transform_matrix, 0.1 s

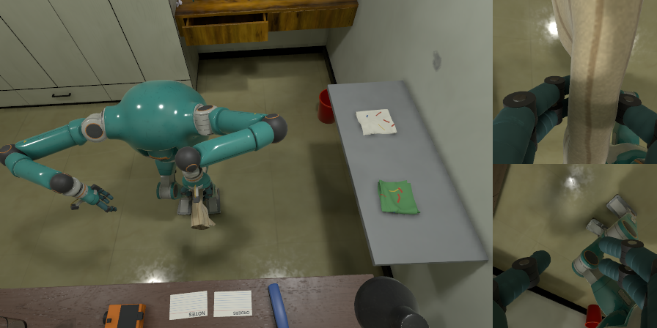R 357 -207 776, -7 28 -96, -77 -62 -13, 44, tips 0 -31 146, 12 30 147, -12 30 147. L 416 222 953, 1 -1 -100, 6 -100 1, 17, tips 0 34 145, 12 0 147, -12 -1 146. Base. Camera 845 416 1840, -53 -3 -85, 1 100 -5
right matrix: 0.632 -0.772 -0.072 0.357 -0.728 -0.623 0.285 -0.207 -0.264 -0.127 -0.956 0.776; gripper: 0.044; thumb: 0.000 -0.031 0.146; index: 0.012 0.030 0.147; middle: -0.012 0.030 0.147
left matrix: 0.998 0.060 0.007 0.416 0.060 -0.998 -0.005 0.222 0.007 0.005 -1.000 0.953; gripper: 0.017; thumb: 0.000 0.034 0.145; index: 0.012 0.000 0.147; middle: -0.012 -0.001 0.146
base: 0.000 0.000 0.000

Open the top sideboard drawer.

right matrix: 0.494 -0.863 -0.102 0.360 -0.737 -0.478 0.478 -0.161 -0.461 -0.161 -0.873 0.783; gripper: 0.045; thumb: 0.000 -0.032 0.146
left matrix: 0.998 0.060 0.007 0.416 0.060 -0.998 -0.006 0.222 0.007 0.007 -1.000 0.953; gripper: 0.003; thumb: 0.000 0.024 0.144; index: 0.012 0.008 0.143; middle: -0.012 0.006 0.142
